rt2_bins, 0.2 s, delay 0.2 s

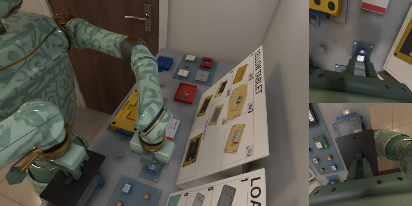R 369 -180 86, 0 0 -100, -100 5 0, 15. L 548 -67 27, -2 -2 -100, 100 -6 -2, 25. Camera 646 -330 565, -23 68 -70, 95 31 -1

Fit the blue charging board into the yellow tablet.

0 128 128 128 128 128 128 240 128 128 128 128 128 128 196
